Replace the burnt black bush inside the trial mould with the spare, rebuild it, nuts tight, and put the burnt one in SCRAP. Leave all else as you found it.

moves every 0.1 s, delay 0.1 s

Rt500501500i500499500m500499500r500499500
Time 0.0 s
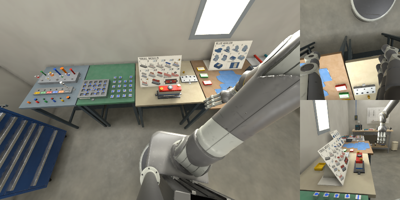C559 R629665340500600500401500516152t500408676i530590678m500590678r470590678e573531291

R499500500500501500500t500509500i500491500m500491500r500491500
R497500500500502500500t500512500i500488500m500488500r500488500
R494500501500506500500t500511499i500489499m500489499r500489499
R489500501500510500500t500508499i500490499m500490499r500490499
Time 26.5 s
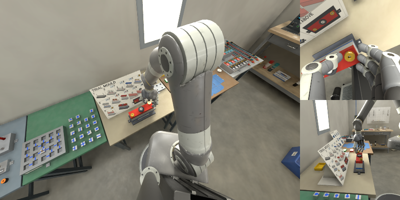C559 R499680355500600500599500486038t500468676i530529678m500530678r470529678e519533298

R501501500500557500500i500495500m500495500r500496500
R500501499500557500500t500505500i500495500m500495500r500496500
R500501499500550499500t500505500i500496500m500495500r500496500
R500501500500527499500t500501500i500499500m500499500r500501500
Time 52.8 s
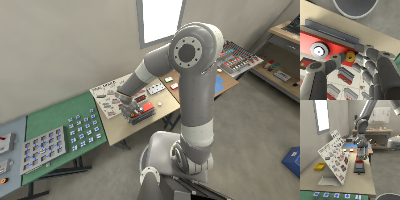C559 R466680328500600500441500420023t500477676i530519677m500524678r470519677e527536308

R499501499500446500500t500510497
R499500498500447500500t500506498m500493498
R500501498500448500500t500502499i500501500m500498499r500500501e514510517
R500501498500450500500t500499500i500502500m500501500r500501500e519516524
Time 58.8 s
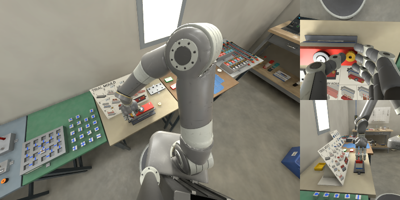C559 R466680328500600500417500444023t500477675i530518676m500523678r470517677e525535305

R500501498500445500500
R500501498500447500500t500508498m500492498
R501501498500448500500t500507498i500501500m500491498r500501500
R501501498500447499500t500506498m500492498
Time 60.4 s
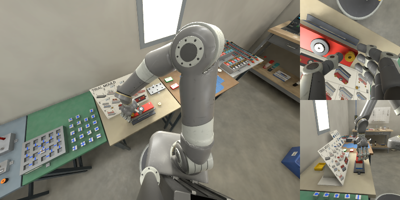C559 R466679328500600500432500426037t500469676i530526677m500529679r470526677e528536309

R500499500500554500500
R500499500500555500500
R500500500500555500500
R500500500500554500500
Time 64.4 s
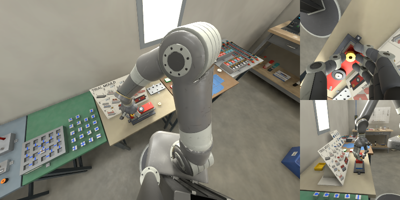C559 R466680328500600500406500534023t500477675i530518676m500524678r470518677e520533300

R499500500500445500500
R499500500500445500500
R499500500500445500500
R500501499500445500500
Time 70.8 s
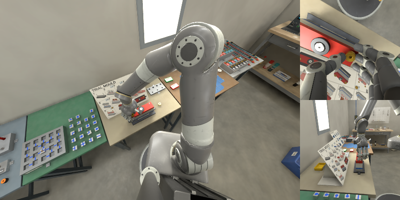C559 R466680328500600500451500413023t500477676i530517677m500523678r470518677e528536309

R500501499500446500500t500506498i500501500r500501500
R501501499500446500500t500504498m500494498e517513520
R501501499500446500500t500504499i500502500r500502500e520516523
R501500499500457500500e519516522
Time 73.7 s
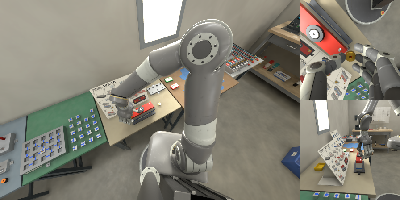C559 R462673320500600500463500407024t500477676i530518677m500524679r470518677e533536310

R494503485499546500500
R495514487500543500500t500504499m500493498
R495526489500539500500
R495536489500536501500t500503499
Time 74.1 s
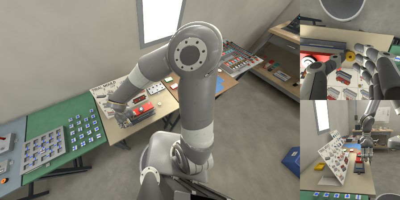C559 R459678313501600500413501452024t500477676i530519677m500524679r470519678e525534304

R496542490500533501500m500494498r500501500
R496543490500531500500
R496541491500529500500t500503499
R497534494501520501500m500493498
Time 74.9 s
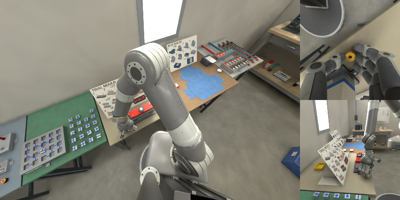C559 R457707307500600500401501516024t500476676i530519677m500523679r470519678e498548307

R500505500t500503499m500495498
R500502500t500501500m500498500
Rt500499500i500501500m500501500r500501500
Rt500497500i500503500m500502500r500503500
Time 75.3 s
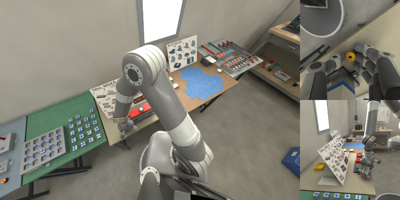C559 R457709307500600500401500515024t500476676i530519677m500524679r470519678e496549308

R501501500t500496500i500504500m500503500r500505500
Rt500495500i500505500m500504500r500506500
Rt500491500i500510501m500509500r500511501
Ri500509501m500510500
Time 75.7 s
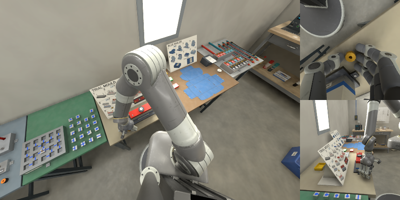C559 R457709307500600500401500515032t500472676i530523677m500527679r470524678e496549308

Ri500508500m500509499r500507500
Ri500504500m500506499
Rm500501499
Rm500497500
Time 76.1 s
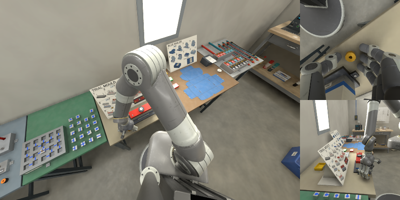C559 R457709307500600500401500515048t500465676i530532678m500536678r470532678e496549308

hold
hold
R500491500
R500481501500501500500t500496499i500505500m500503500r500504500
R504467505500504500500t500488499i500513500m500512500r500513500
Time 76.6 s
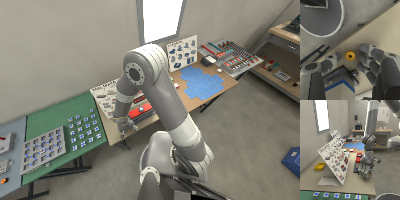C559 R457706307500600500401500515045t500465676i530532678m500533678r470532678e498548307

R508456509500508500500t500485499i500516500m500515500r500516500
R509451513500510500500t500487500
R510450514500511500500
R512455518499514500500
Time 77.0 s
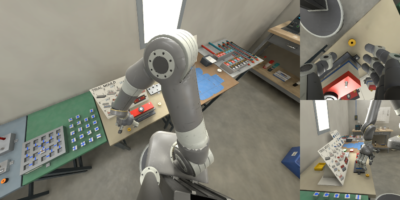C559 R460687312500600501404500527072t500452676i530547678m500547678r470547678e512537303

R516462523499519500500
R523477533499526499500
R528492540499532499500
R528498542500533500500
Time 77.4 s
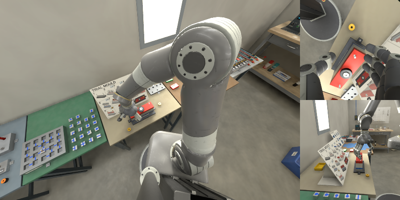C559 R468673324500600500418500558075t500449676i530548678m500548678r470548678e525529295

R527498539500531500500
R520499527500522499500
R511500516500513499500
R504500507
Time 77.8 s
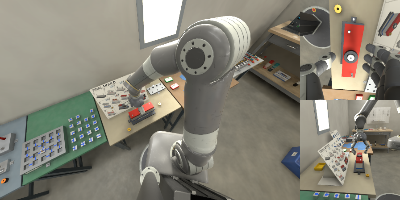C559 R478673339500600499448501585075t500449676i530548678m500548678r470548678e529530297

R502499502501501500500
R501499500
hold
R500502500
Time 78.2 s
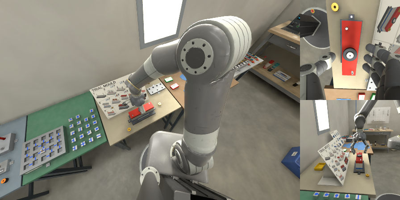C559 R479673340500600500450500587075t500449676i530548678m500548678r470548678e529530297

R502508502
R505516503
R506524504
R506530504e495514523
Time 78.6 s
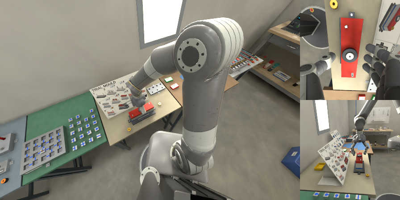C559 R480678341500600500450500587075t500449676i530548678m500548678r470549678e528531300

R504531503
R502528501
R500522500
R500517500
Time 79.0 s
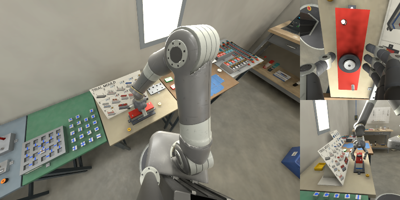C559 R482691342500600499450500587075t500449676i530548678m500548678r470549678e525538310

R500509500
hold
hold
Rt500504500i500496500m500496500r500496500
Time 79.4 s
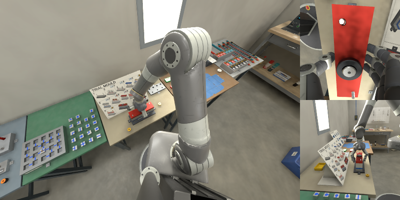C559 R482694342500600500450500587075t500449676i530548678m500548678r470549678e523540313

R500500500t500505500i500495500m500495500r500495500
hold
Rt500505500i500495500m500495500r500495500
Rt500505500i500495500m500495500r500495500
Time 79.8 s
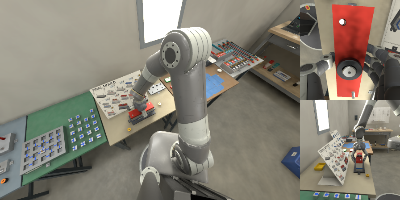C559 R482694342500600500450500587067t500453676i530544678m500544678r470544678e523540312

Rt500505500i500495500m500495500r500495500
Rt500505500i500495500m500495500r500495500
Rt500505500i500495500m500495500r500495500
Rt500505500i500495500m500495500r500495500
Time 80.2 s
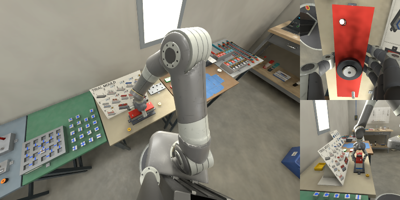C559 R482694342500600500450500587057t500458676i530539678m500538678r470539678e523540312

Rt500499500i500500501m500500501r500495500
Rt500507499i500497500m500497500r500498500
Rt500520495i500491498m500491498r500492498
Rt500532490i500484496m500484496r500485496
Rt500534488i500482495m500482495r500483495
Rt500534488i500481495m500481495r500481495
hold
Rr500482496
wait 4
R500499501
hold
hold
R500493501
R500486501
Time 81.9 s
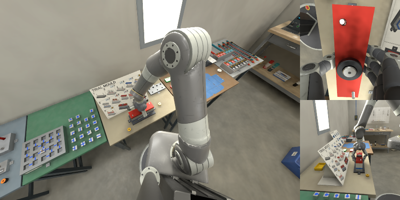C559 R482694342500600500450500587052t500461675i530536678m500536678r470536678e522540312

R500477500
R500469500
R500461500
R500463500
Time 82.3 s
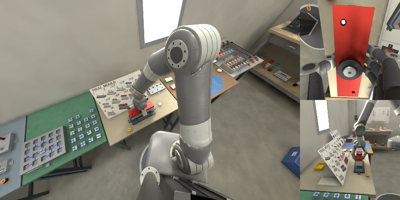C559 R482688342500600500450500587052t500461675i530536678m500536678r470536678e526536308

R500467500
R500470500
R500474500
R500480500
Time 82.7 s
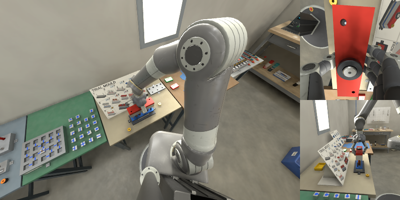C559 R482675342500600500450500587052t500461675i530536678m500536678r470536678e531531299

R500487499
hold
hold
R495493497500498500500
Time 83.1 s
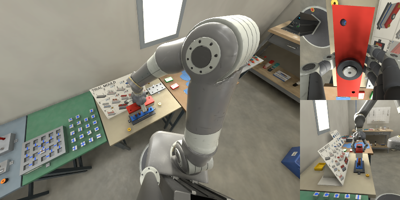C559 R482671342500600500450500587052t500461675i530536678m500536678r470536678e532529296

R488491493500494500500
R476491486500489500500
R467493480500485500500
R463495478500484500500
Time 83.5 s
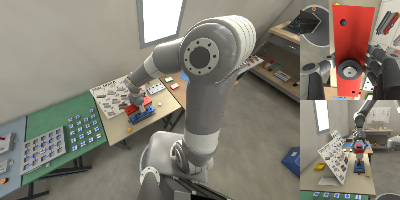C559 R476670339500600500442500582052t500461675i530536678m500536678r470536678e530529296

R464495478500483500500
R464494478500483501500
R464494478500483501500
R463494478500483500500
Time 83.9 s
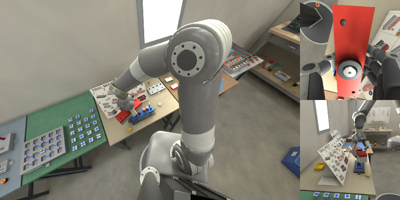C559 R460670329500600500423500564052t500461675i530536678m500536678r470536678e523532298

R463495479501484500500
R464501479500484501500
R467510479500485501500
R476524485500488501500
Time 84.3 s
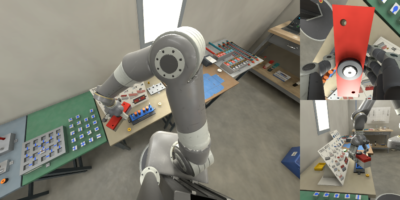C559 R443671319500600500409500542052t500461675i530536678m500536678r470536678e514536301

R484535490500492501500
R490541494500495501500
R493542495500496501500
R496536496
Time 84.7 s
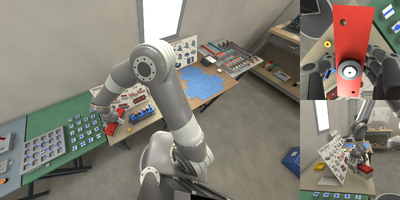C559 R434688314500600500404500528052t500461675i530536678m500536678r470536678e501546308

R498528498500499501500
R501516499
R502506499
R501500499
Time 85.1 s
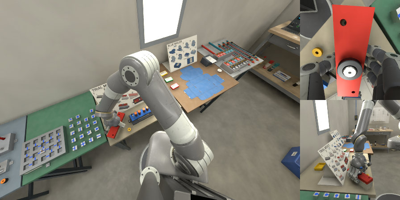C559 R433704313500600499403500526052t500461675i530536678m500536678r470536678e493556311

R501504499501500500500t500526492i500486497m500486497r500486497
R501502500t500509498i500495499m500495499r500495499
Rt500499500i500501500m500501500r500501500
Rt500498500i500502500m500502500r500502500
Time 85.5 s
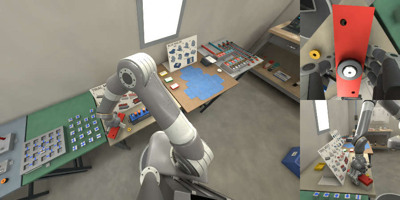C559 R432706313500600500403500526052t500461675i530536678m500536678r470536678e490557311

Rt500497500i500503500m500503500r500504500
Rt500497500i500504500m500504500r500504500
Rt500489500i500510500m500511500r500511500
Rt500491500m500509500r500509500
Rt500494500
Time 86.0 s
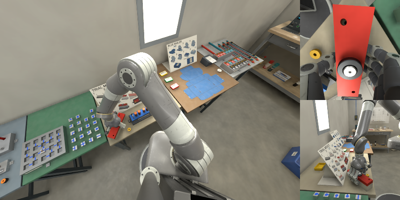C559 R432706313500600500403500526063t500456676i530542678m500542678r470542678e490557311

hold
Rt500499500
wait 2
R500491500
R500482500e511491501
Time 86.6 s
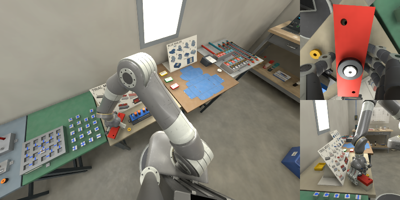C559 R433706313500600500403500526075t500450676i530548678m500548678r470548678e491557311

R501473500e516486499
R501467500e518482494
R503464500500497500500e520481493
R507465501500492499500e523481494
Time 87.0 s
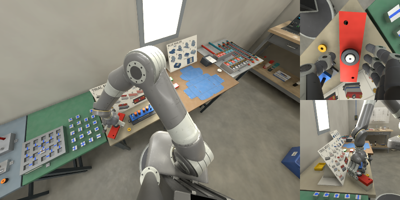C559 R433693313499600501403499525075t500450676i530548678m500548678r470548678e497550310

R519469504499480499500e529481497
R530473507499468500500
R535475508500462500500
R537477508500461499500
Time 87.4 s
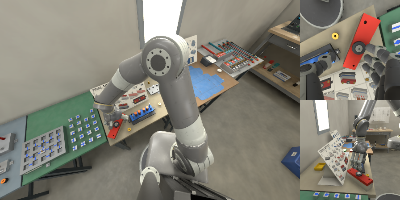C559 R442679315499600500401499489075t500449676i530548678m500548678r470548678e510541308

R538484508500460499500
R539493508499457499500
R541499508499456499500
R541502509500456499500
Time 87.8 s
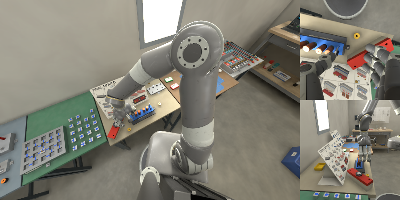C559 R460673319500600500428500431075t500449676i530548678m500548678r470548678e527535307

R541503509500456500500
R540503508500456500500
R540503509500456499500
R540503508500457499500
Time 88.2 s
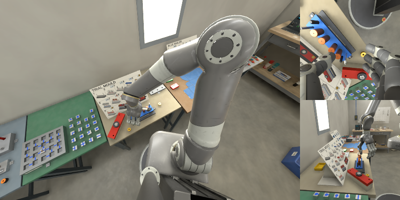C559 R478675323499600500489500401075t500449676i530548678m500548678r470548678e542534307

R539504508500458500500e536503501
R533503507500465500500e531504501
R521501504500478499500e518503499
R509501501500489499500
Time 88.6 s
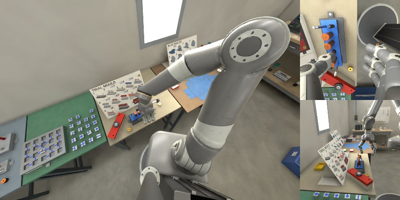C559 R493676326499600500544500410075t500449676i530548678m500548678r470548678e557535307

hold
R501500501
hold
hold
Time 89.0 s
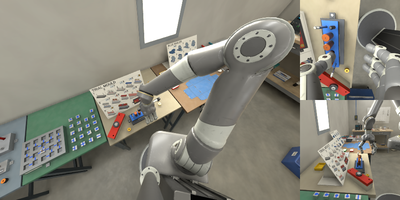C559 R495676327500600500550500413075t500449676i530548678m500548678r470548678e560535307

Rt500498501i500503501m500502501r500503501
Rt500489503i500521502m500511502r500521502
Rt500474504i500541499m500526503r500543497
Rt500464501i500556490m500532501r500555489
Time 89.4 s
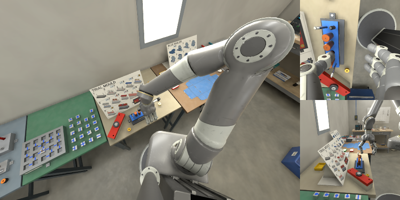C559 R495676327500600500550500413087t500444677i530559680m500554680r470559680e560535307

Rt500468498i500555479m500532498r500555479
Rt500478496i500531484r500533484
Ri500516489r500516489
Rt500496498i500509492r500508493
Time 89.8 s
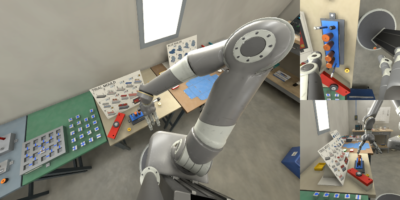C559 R495676327500600500550500413152t500409677i530616664m500589679r470618663e560535307

hold
Rt500507500m500492500
R499500500t500512500m500488500
R498500501t500512500
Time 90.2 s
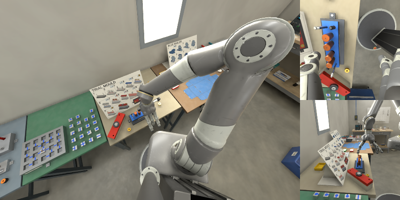C559 R495676327500600500550500413152t500411676i530620661m500586679r470624657e560535307

R498501501t500510499m500491499
R497501502t500507499m500490499
R496501503t500507499m500490499
R496501503t500506500m500489500
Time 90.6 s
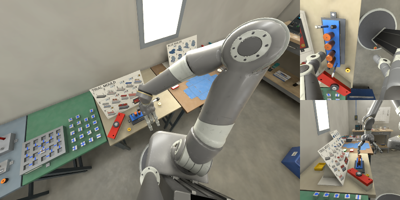C559 R494676328500600500550500413126t500423676i530619662m500572678r470624657e559536308

R495502503t500507500m500488500
R494502504t500507500m500488500
R492502506t500508500m500488500
R491503506t500508500m500488500
